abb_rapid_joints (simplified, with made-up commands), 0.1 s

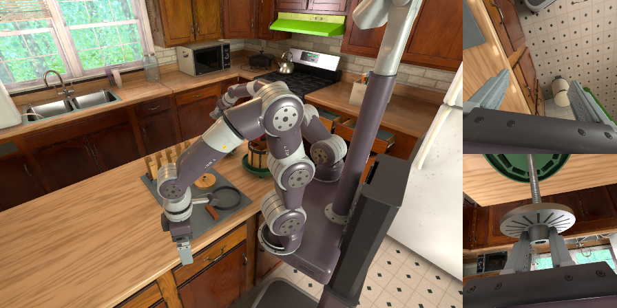R joints 13 56 -1 55 0 25 0, 747 -354 1184, 68 -17 -71, 23 97 0, 31. L joints 50 -2 6 124 1 52 -1, 241 400 1205, 1 0 -100, -76 65 -1, 94. Torso joints 831. Base. Camera -120 641 1777, 51 -65 -57, -80 -60 -3
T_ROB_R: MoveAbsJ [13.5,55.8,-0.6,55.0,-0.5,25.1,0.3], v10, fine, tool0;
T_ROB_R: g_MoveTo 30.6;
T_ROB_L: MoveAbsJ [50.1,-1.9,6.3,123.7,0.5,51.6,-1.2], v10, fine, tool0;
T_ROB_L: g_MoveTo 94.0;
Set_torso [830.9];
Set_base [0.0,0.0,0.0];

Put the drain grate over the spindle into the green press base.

T_ROB_R: MoveAbsJ [13.2,56.1,-0.5,54.8,-0.9,24.9,0.9], v20, fine, tool0;
T_ROB_R: g_MoveTo 20.6;
Set_base [0.0,0.2,0.0];
